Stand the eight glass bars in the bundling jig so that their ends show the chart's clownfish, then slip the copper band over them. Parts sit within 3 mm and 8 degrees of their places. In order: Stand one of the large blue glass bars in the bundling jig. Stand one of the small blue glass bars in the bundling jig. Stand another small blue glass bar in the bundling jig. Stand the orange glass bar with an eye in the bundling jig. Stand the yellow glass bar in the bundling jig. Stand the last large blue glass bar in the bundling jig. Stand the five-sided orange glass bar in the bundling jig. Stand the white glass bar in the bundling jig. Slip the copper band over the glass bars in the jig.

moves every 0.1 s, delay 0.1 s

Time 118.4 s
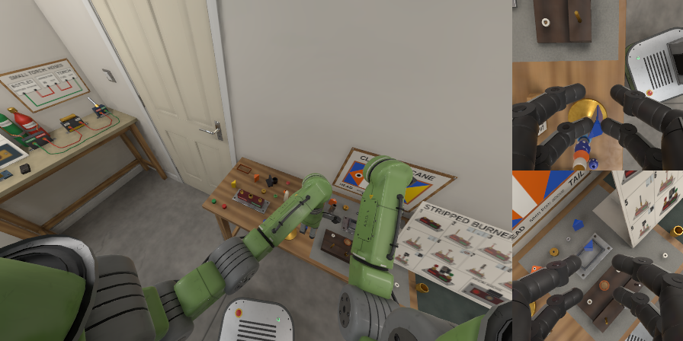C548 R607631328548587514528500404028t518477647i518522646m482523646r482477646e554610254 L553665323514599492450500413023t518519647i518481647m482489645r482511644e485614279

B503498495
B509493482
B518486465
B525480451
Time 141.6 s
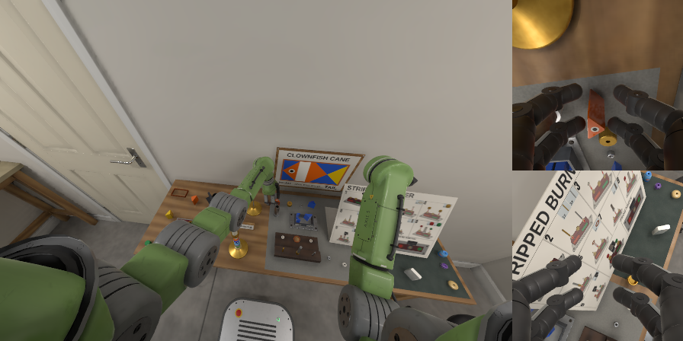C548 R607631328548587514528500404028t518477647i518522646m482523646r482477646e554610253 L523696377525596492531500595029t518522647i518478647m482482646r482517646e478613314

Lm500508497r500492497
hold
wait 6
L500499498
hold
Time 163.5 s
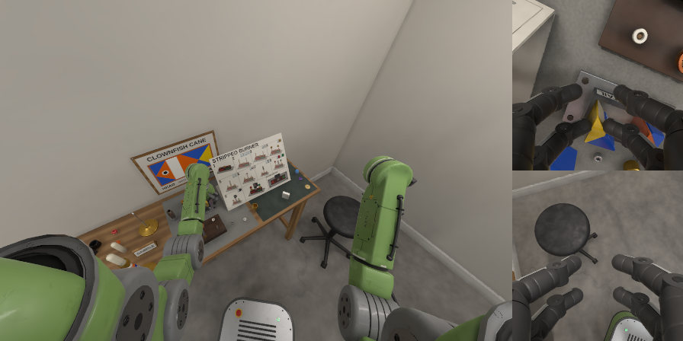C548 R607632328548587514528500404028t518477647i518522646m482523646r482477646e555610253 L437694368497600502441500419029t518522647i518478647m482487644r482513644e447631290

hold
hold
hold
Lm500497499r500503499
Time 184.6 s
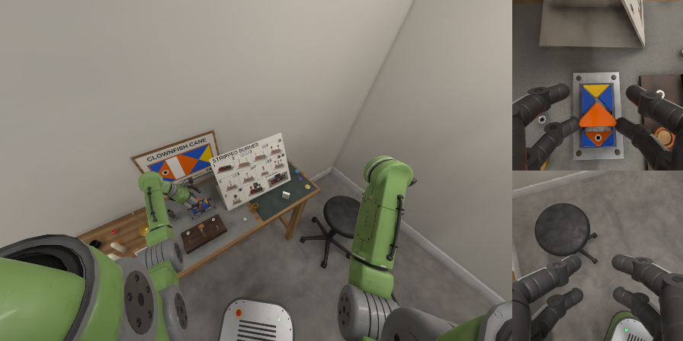C548 R608631328548586514528500404028t518477647i518522646m482523646r482477646e555611253 L426683369544586526550500413053t518534647i518466647m482475646r482526646e434627284

L501502499500500500500
hold
hold
L501501499501500499500
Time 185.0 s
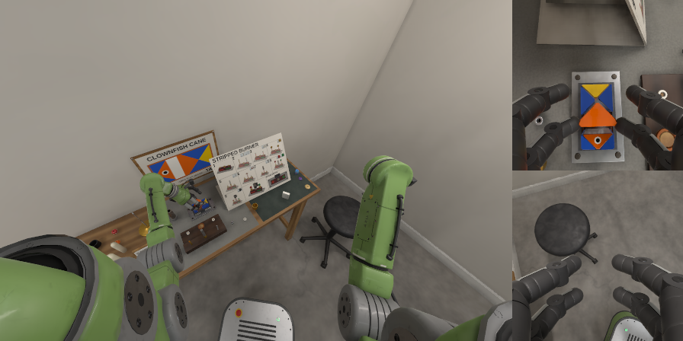C548 R608631328548587514528500404028t518477647i518522646m482523646r482477646e555611253 L427684368544586525550500413053t518534647i518466647m482475646r482526646e434627284

L502503500
L502505500501500499500
L501506500
L501507500
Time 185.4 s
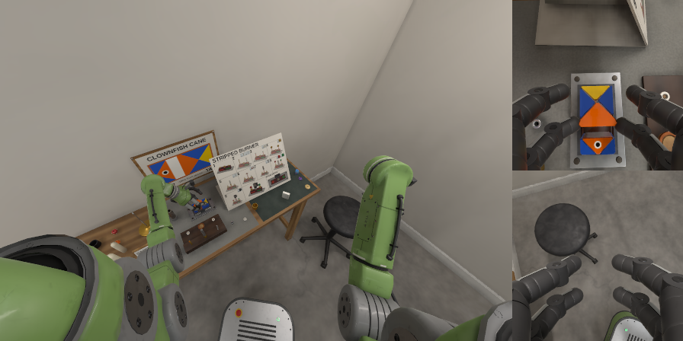C548 R608631328548587514528500404028t518477647i518522646m482523646r482477646e555611254 L427686369546585526549500413053t518534647i518466647m482475646r482526646e434628284

L501507500
L501507499
L501507499
L501506499
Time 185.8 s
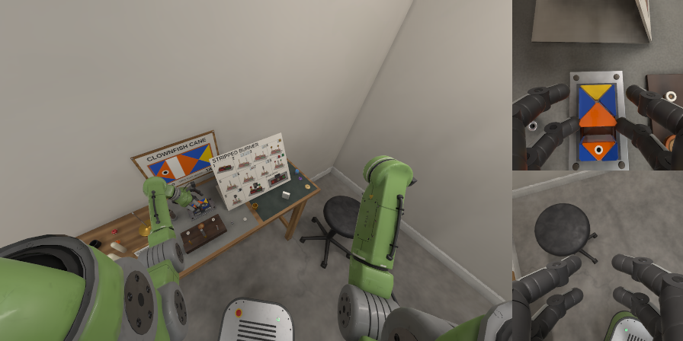C548 R608631328548587514528500404028t518477647i518522646m482523646r482477646e555611253 L428690369546585526549501413053t518534647i518466647m482475646r482526646e434629284

L501504499
hold
hold
Lm500490500r500509500
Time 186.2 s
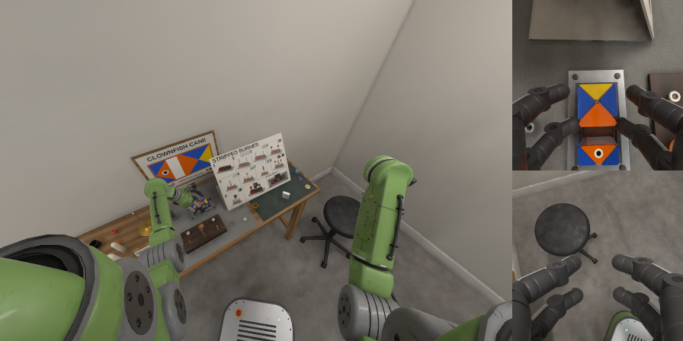C548 R608631328548587514528500404028t518477647i518522646m482523646r482477646e555611253 L428692369546585527549501413053t518534647i518466647m482475646r482526646e434629284

Lr500511500
Lm500489500r500511500
L500500499m500492500r500507500
Lm500498500r500501500
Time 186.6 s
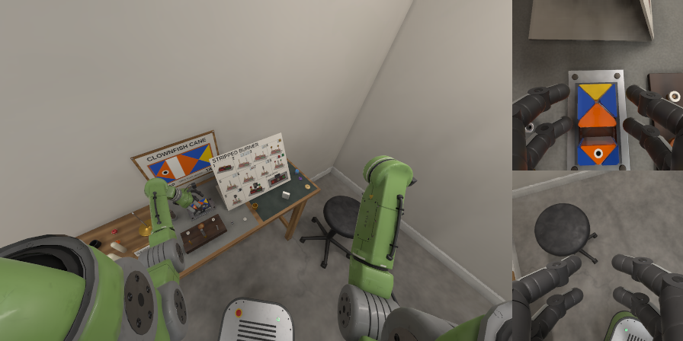C548 R608631328548587514528500404028t518477647i518522646m482523646r482477646e555611253 L428692369546585527549501413053t518534647i518466647m482465646r482536646e434629284

Lm500501500r500498500
hold
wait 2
L500486499
L501473499
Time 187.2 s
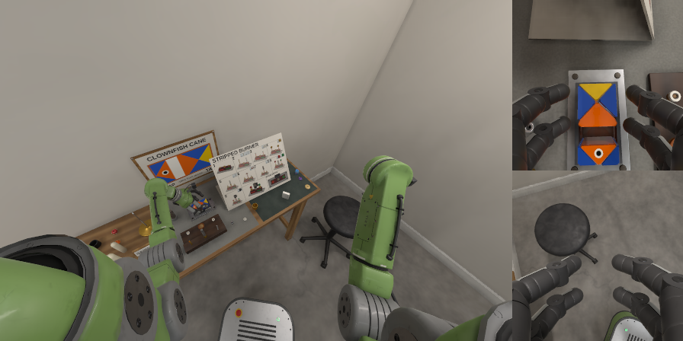C548 R608631328548587514528500404028t518477647i518522646m482523646r482477646e555611253 L428692369546585527549501413053t518534647i518466647m482465646r482535646e434629284

L504462498500498500500e503495496
L510457496499495500500e507497492
L527462492499493500500
L544473488500492500500
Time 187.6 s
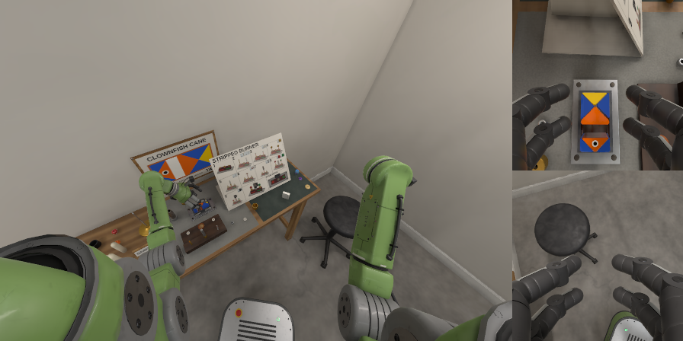C548 R608632328548586514528500404028t518477647i518522646m482523646r482477646e555611253 L430677369544585528553501415053t518534647i518466647m482465646r482535646e436628282

L555485486500492499500
L559494488499493499500
L560499493499493499500
L560500497500492499500
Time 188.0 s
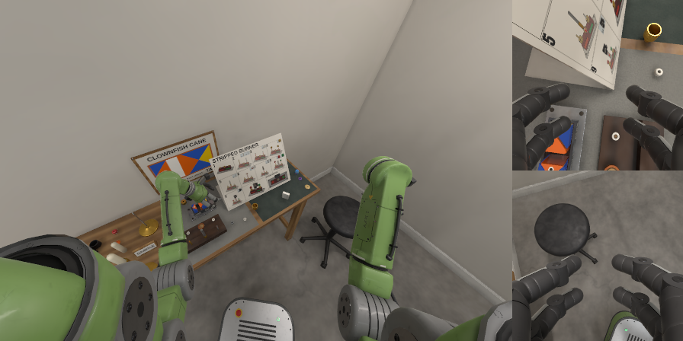C548 R607632328548587514528500404028t518477647i518522646m482523646r482477646e554611254 L451670364540586533563501422053t518534647i518466647m482465646r482535646e446630270

L560500501500492499500
L559499504500492500500
L559499506500492500500
L559499508501492499500
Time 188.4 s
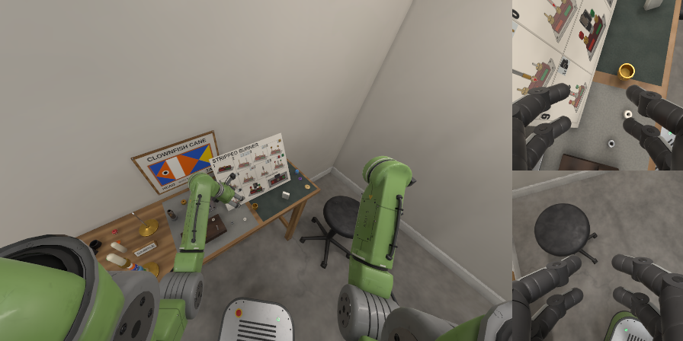C548 R607632328548586514528500404028t518477647i518522646m482523646r482477646e555611254 L478670365535586537572500431053t518534647i518466647m482465646r482535646e452630266

L559499510501492499500
L558499512500493499500
L557500515500493499500e523496526
Re500501501 L556499518500492500500e527495529
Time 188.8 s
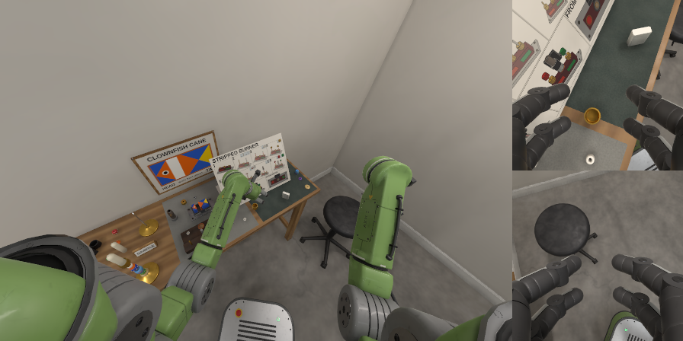C548 R607632328548586514528500404028t518477647i518522646m482523646r482477646e554611254 L503670370531586541580500440053t518534647i518466647m482465646r482535646e459629272

L553499522500492500500
L550498525501492499500
L543501524501493500500
L536503523500494500500
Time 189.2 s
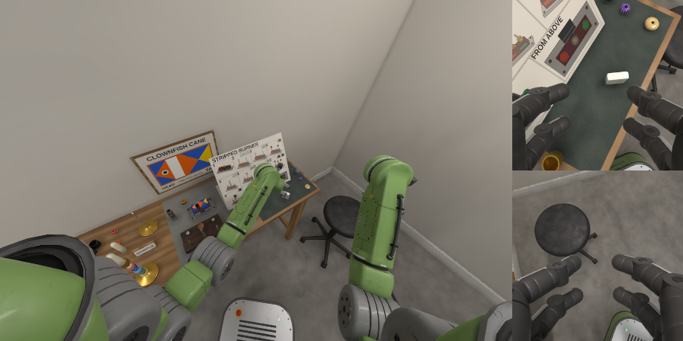C548 R607631328548586514528500404028t518477647i518522646m482523646r482477646e554610253 L527669379525586544587500450053t518534647i518466647m482465646r482535646e472624285

L527509519500495499500
L519513514501496499500
L509516507501497500500
L502515502501498500500
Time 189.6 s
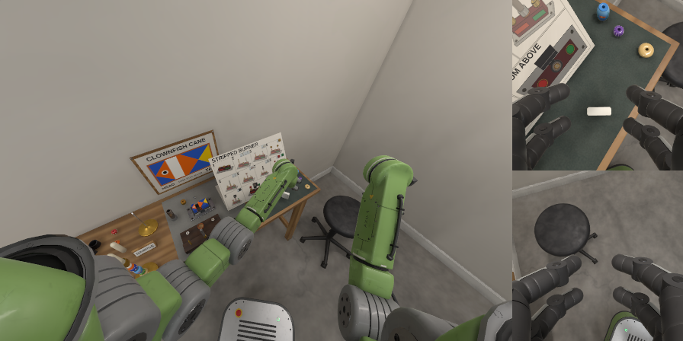C548 R607631328548587514528500404028t518477647i518522646m482523646r482477646e554610253 L540674388521586546590500457053t518534647i518466647m482465646r482535646e482617295

L499509500
L498503499500499499500
hold
L498499499500500500500
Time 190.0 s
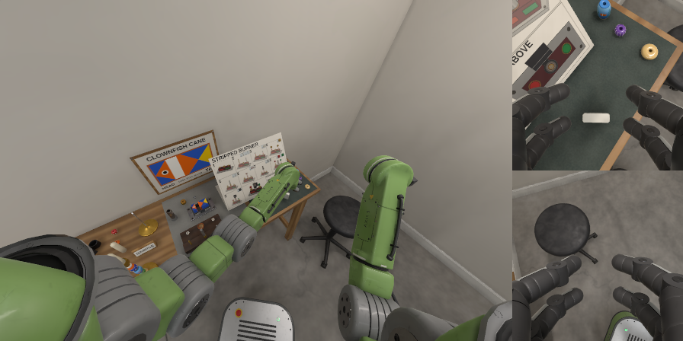C548 R607631328548587514528500404028t518477647i518522646m482523646r482477646e554610253 L541678388521586546591500460053t518534647i518466647m482465646r482535646e484618296

hold
L499501500
L499510500
L499520501
L500525501501500500500
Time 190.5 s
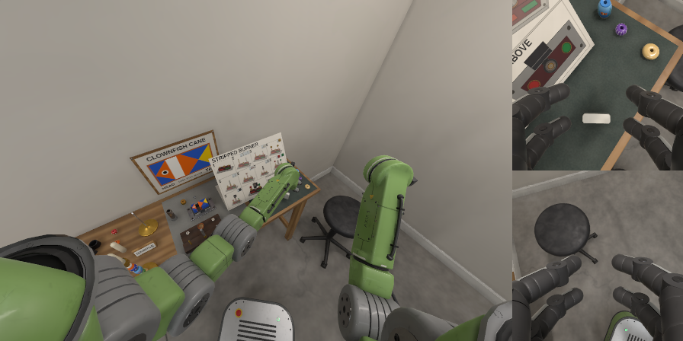C548 R607631328548587514528500404028t518477647i518522646m482523646r482477646e554610253 L541680389520586546591500460053t518534647i518466647m482465646r482535646e484618297

L500525500
L499521498
L499514498
L499507498
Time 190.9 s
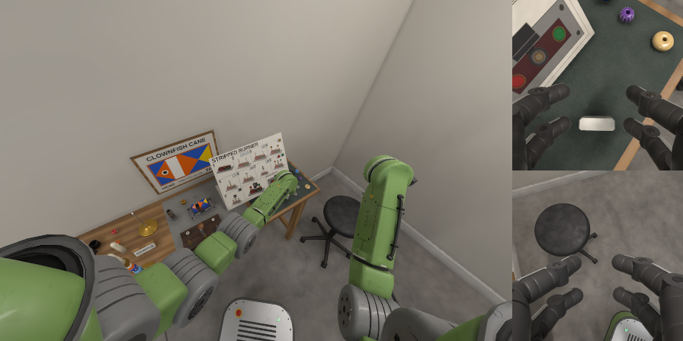C548 R607631328548587514528500404028t518477647i518522646m482523646r482477646e554610253 L541691389520586547591501460053t518534647i518466647m482465646r482535646e485618298

hold
L498499499
hold
hold
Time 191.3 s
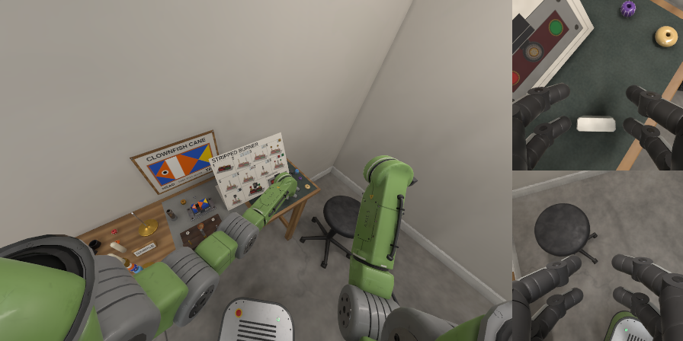C548 R607631328548587514528500404028t518477647i518522646m482523646r482477646e554610253 L541693389520586547591501460053t518534647i518466647m482465646r482535646e485619299

hold
L498499499
L498499500
L498499500
L498499499
hold
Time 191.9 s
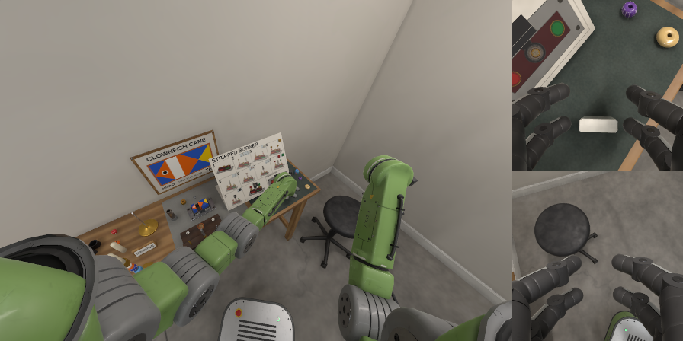C548 R607631328548587514528500404028t518477647i518522646m482523646r482477646e554610253 L541693389520586547591501460053t518534647i518466647m482465646r482535646e485619299

hold
Lm500507501r500493501
Lm500512498r500488498
Lm500512498r500488498
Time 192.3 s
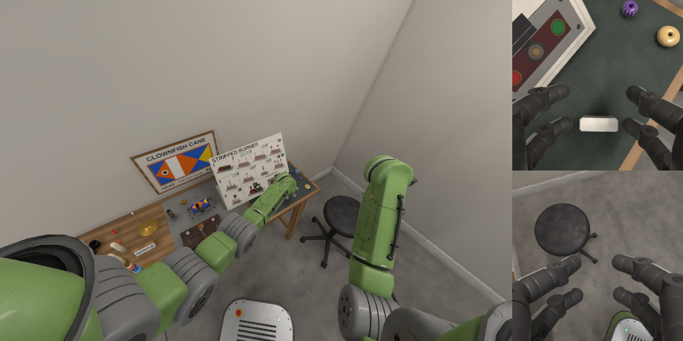C548 R607631328548587514528500404028t518477647i518522646m482523646r482477646e554610253 L541693389520586547591501460053t518534647i518466647m482468647r482531647e485619299

Lm500512497r500488497
Lm500511497r500489497
Lm500512497r500488497
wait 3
L499487499500501500500
L498474498500504500500
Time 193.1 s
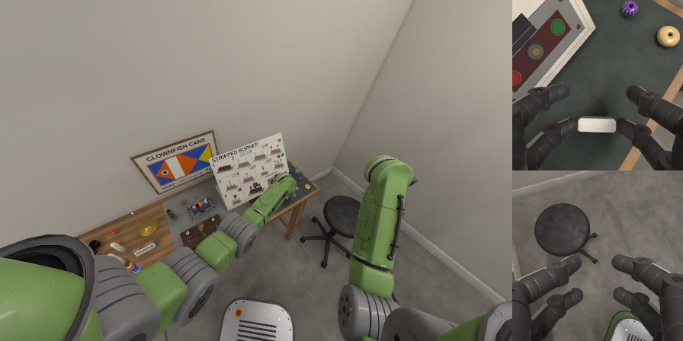C548 R607631328548587514528500404028t518477647i518522646m482523646r482477646e554610253 L541693389520586547591501460053t518534647i518466647m482474645r482525645e485619299

L494465494500511499500
L488464487500517500500
L477470478500521500500
L468478470499524500500
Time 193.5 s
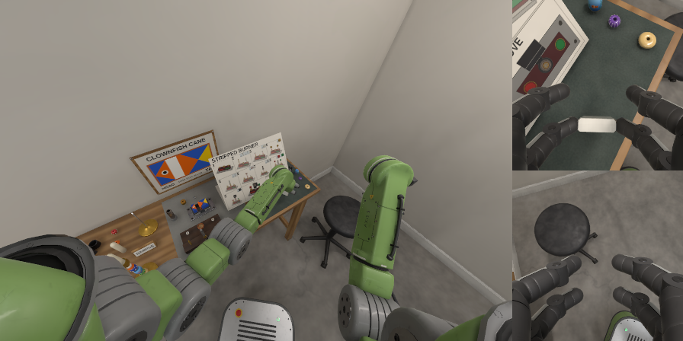C548 R607631328548587514528500404028t518477647i518522646m482523646r482477646e554610253 L539680386527586544584501446053t518534647i518466647m482474645r482525645e479620294

L464487465499525500500
L464493464499524500500
L464497465499524501500
L465499466499523501500
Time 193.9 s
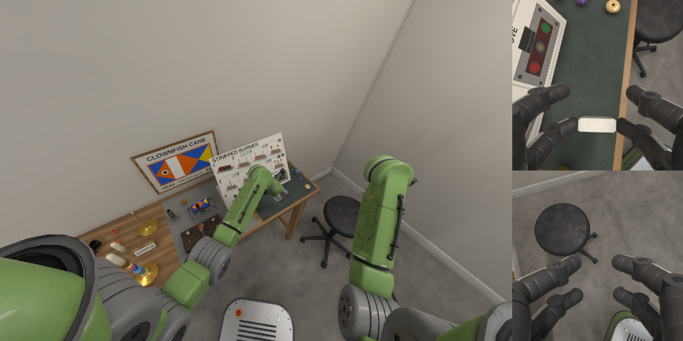C548 R607631328548587514528500404028t518477647i518522646m482523646r482477646e555610254 L525673372541586531560501420053t518534647i518466647m482474645r482525645e466626283

Re500499501 L469500469499520500500e483508484
L473500474499518500500
L478500479499515500500
L483501483499511500500
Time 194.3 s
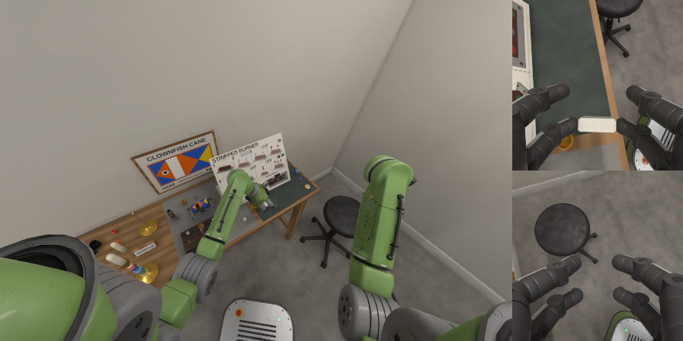C548 R607631328548587514528500404028t518477647i518522646m482523646r482477646e554610254 L512673359548586518533501406053t518534647i518466647m482474645r482525645e459629275

L490500490499506500500
hold
hold
hold
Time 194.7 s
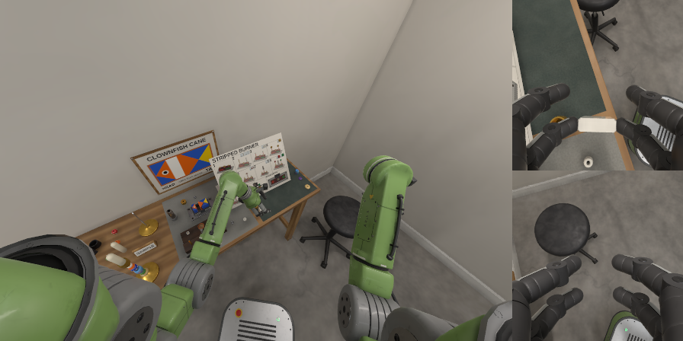C548 R607631328548587514528500404028t518477647i518522646m482523646r482477646e555610254 L507673354550586512523501403053t518534647i518466647m482474645r482525645e457630272

hold
B500501501
B500507510
B499518525
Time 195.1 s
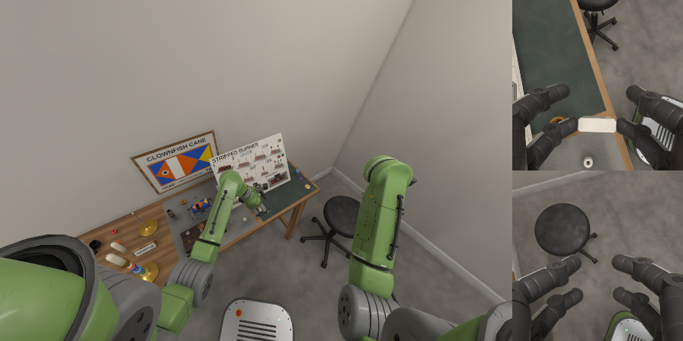C548 R607631328548587514528500404028t518477647i518522646m482523646r482477646e554610253 L507673354549586512523500403053t518534647i518466647m482474645r482525645e457629273

B497530541
B495540554
B495546563
B495547564
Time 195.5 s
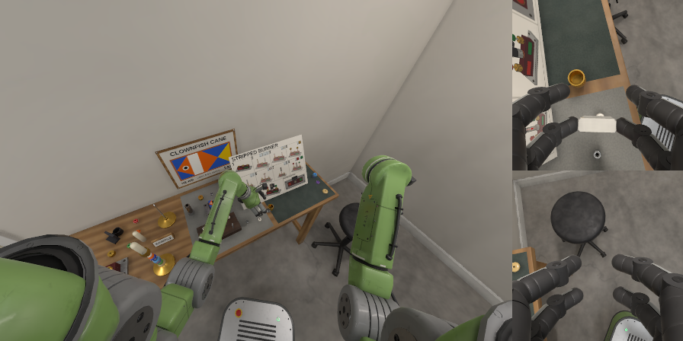C548 R605632328548587514528500404028t518477647i518522646m482523646r482477646e551610253 L505673354549586512523500403053t518534647i518466647m482474645r482525645e453629272

B495544560
B496536550
L506498497501500501500 B497525536
B499513519
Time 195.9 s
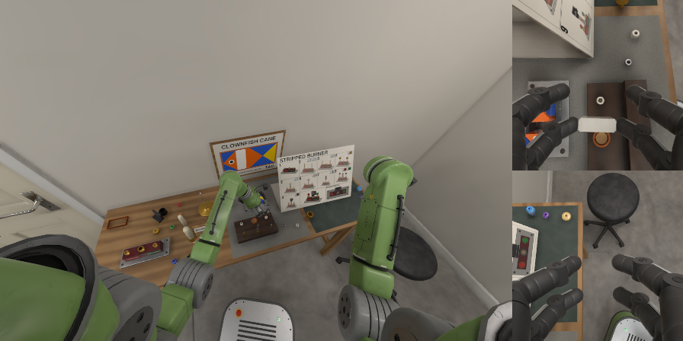C548 R609631327549586514528499404028t518477647i518522646m482523646r482477646e558610252 L509673353550586512523500403053t518534647i518466647m482474645r482525645e460629271

hold
hold
hold
hold
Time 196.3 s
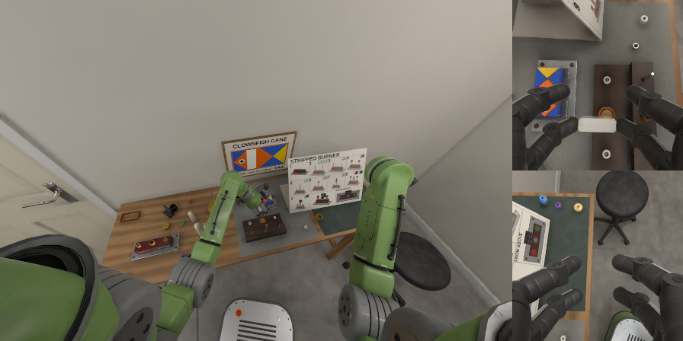C548 R608631328548587514528500404028t518477647i518522646m482523646r482477646e555611254 L508673354549586512523501403053t518534647i518466647m482474645r482525645e457630273

L496499498
hold
hold
hold
